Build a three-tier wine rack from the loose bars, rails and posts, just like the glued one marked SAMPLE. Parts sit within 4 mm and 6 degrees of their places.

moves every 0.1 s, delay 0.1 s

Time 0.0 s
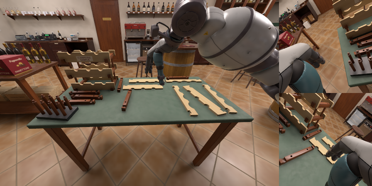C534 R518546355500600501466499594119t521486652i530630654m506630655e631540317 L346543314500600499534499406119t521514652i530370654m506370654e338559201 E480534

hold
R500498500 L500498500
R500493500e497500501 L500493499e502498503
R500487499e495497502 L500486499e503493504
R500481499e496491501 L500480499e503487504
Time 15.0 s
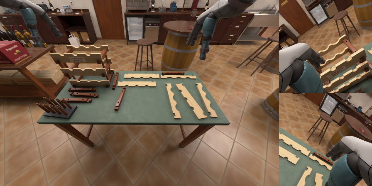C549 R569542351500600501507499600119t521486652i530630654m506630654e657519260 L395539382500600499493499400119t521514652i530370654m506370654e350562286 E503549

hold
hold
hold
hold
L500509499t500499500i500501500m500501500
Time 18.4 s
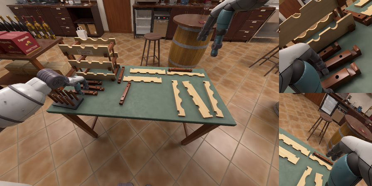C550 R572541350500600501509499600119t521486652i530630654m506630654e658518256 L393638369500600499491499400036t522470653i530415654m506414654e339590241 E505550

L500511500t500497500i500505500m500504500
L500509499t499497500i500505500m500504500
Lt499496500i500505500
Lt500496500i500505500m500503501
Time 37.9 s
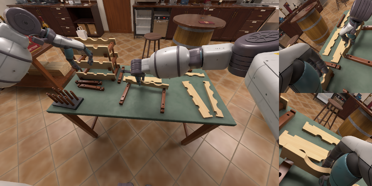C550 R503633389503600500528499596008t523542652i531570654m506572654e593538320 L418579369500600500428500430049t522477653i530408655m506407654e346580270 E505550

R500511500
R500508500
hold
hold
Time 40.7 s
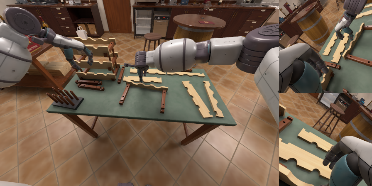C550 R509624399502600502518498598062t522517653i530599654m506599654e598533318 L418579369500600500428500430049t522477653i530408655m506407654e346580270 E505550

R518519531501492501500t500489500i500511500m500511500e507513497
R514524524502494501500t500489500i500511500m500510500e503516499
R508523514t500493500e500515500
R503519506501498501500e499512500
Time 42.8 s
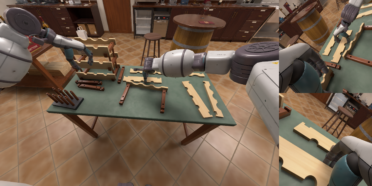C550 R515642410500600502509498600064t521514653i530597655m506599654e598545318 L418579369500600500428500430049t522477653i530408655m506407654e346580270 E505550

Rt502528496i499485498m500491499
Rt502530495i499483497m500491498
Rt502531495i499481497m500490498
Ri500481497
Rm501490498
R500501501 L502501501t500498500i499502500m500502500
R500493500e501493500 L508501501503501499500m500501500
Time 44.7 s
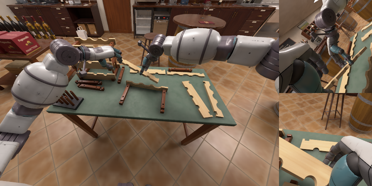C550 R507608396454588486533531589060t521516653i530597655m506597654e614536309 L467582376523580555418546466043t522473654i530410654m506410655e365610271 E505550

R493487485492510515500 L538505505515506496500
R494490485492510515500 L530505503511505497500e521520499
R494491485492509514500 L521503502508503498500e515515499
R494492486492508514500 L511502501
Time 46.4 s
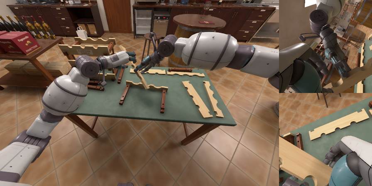C550 R500599384421559486535562570060t521517653i530597655m506597654e624543302 L485585380533564569420558484034t522468654i530413654m506415655e376620271 E505550

L506513513t500496500i500504500m500506500
L506512513i500504500
L505511512t499498500i500504500m500505500
L505510509t499496500i500504500m500505500
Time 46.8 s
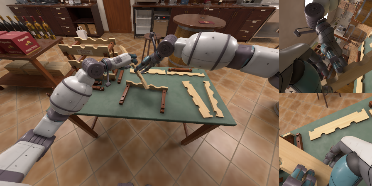C550 R500599384421559486535562570060t521517653i530597655m506597654e624543302 L488591385533564569420558484024t522464653i530418654m506421655e379621273 E505550

L503507506t500496500i500505500m500505500
L501502503t500496500i500505500m500505500
Lt500496500i500505500m500505500
Lt500496500i500505500m500505500
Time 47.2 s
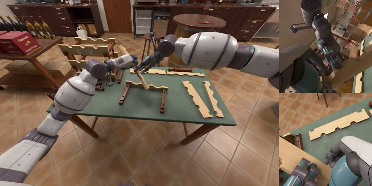C550 R500599384421559486535562570060t521517653i530597655m506597654e624543302 L489593388533564569420558485014t521460653i530424655m506427655e380621273 E505550

Lt500501500i500505500m500500499
Lt500501500i500505500
Lt500494498i500502499m500504498
Lt501482495i500508497m500507498
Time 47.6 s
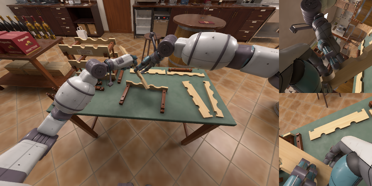C550 R500599384421559486535562570060t521517653i530597655m506597654e624543302 L489593388533564569420558484012t521460654i530428655m506428654e380621273 E505550

Lt503472491i500514494m500510497
Rt501516498i500490499m500495499 Lt503470489i499517493m500511496
Rt499500500i500499500m500499500 Lt503472489i499517493
R501499500t500499500i500501500m500501500 Lm501511495
L500500500
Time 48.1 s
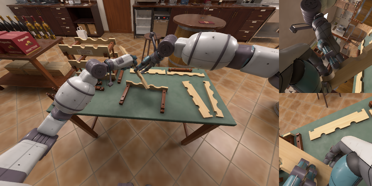C550 R500599384421559486535562570063t521515653i530598655m506598654e624543302 L489593388533564569420558485008t521457653i529429654m505429655e380621273 E505550

Rt500500499i500501500m500501500
Rt500499500i500501500m500501500
R503498500t500496500i500505500m500505500
R508494501t500492500i500509500m500509500
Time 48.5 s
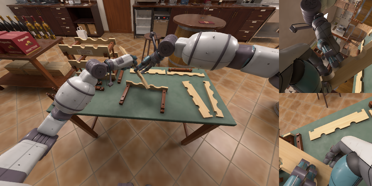C550 R500599384421559486535562570066t521514653i530600655m506600654e624543301 L489593388533564569420558484008t522457653i529429654m506429655e380621273 E505550

R515489503t500492500i500510500m500510500
R520485504t500495500
R521485504
R517487503
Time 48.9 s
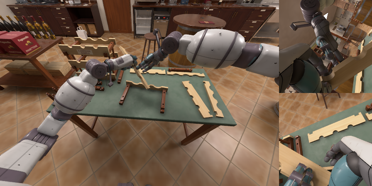C550 R508593385421559487535562570084t521506653i530610655m506610654e628541298 L489593388533564569420558485008t522457653i529429654m506429655e380621273 E505550

R511491502
hold
hold
L500500500500500499500
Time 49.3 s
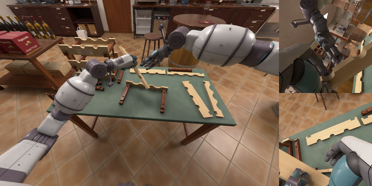C550 R511591386421559486534562570085t521505653i530610655m506610654e630540297 L489593388533564569420558484008t522457653i529429654m506429655e380621273 E505550

hold
hold
R504492499501499499500 L496503494498497500500
R509483497502497498500e506489495 L492509488495495500500
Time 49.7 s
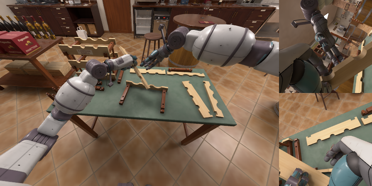C550 R511591386421559486534562570085t521505653i530610655m506610654e630540296 L489593388533564569420558484008t522457653i529429654m506429655e380622272 E505550

R518479494504493496500e511486490 L489514482492493500500
R526481490506489494500e516488485 L487518477490491500500
R533484489508487493500e519491481 L487520474489489500500
R535489488508486492500e520494479 L488520472487488500500t502473490m500512494
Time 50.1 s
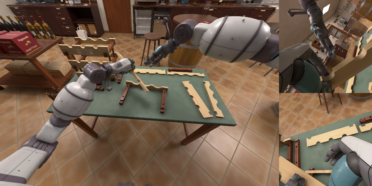C550 R520583382427566482530555578085t521505653i530610655m506610654e636534291 L483600379526572564423556468008t522457653i530429654m506429655e382629262 E505550

R536490488509485492500e520496478 L491516472487488500500
R536494487509485492500e520498477 L494514473487488501500
R536496488508486492500e518497478 L497510474486488501500
R536496488508486492500e518495476 L501506475486487500500
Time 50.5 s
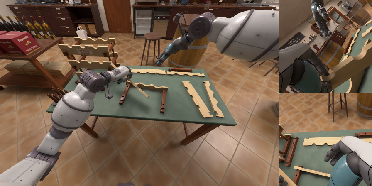C550 R536580377440577477518540590085t521505653i530610655m506610654e645533281 L479608367515583553431547445008t522457653i529429654m505430654e387635255 E505550

R536498487508485492500 L504507475486487500500
R536497487509485492500 L508505476486488501500
R536500486508485492500 L512505477486488501500
R535499487508486492500 L515503478486488501500
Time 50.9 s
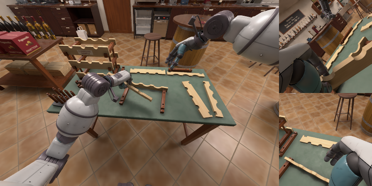C550 R552580371455586476501527596085t521505653i530610655m506610654e652534270 L480612357507593537443534426008t522457653i529429654m505430654e397640256 E505550

R536499487508486492500 L518504478486488501500
R536499486509486492500e515498472 L521504479487487500500
R536499486509485492500 L525508480486487500500
R536498486508485492500 L528512481486488501500
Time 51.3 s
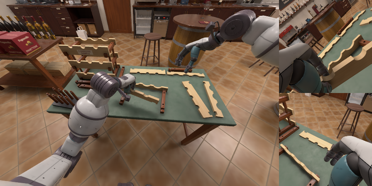C550 R570580364473594481480514597085t521505653i530610655m506610654e659533258 L489615345502599517460516410008t522457653i529429654m505430654e413644261 E505550

R536499486508486492500 L527518484488490501500
R535500486508486493500 L524523487490492501500
R535499485508486492500 L515523491494495501500
R535498486508486492500 L507519496
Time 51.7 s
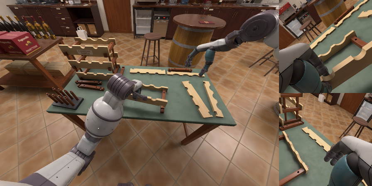C550 R586579358488599489461505592085t521505653i530610655m506610654e663535245 L498624339499600503471502404008t522457653i529429654m505430654e424647261 E505550

R532498487508487493500 L502511499499500500500
R528499488507488494500 L500503500
R523499491505491495500
R516499494503494496500e503497488
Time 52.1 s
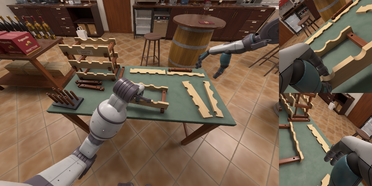C550 R598579354498600498447500585085t521505653i530610655m506610654e667536234 L498626339499600502471502404008t522457653i529429654m505430654e424647259 E505550

R508500497502497498500
hold
hold
hold
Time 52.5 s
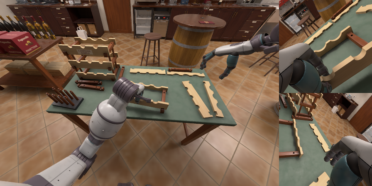C550 R601578353500600501444500583085t521505653i530610655m506610654e667535232 L498626339499600502471502404008t522457653i529429654m505430654e424647259 E505550

L500502501499501499500t501473490m501512494
L500504501499502498500
L500509501
L500511500
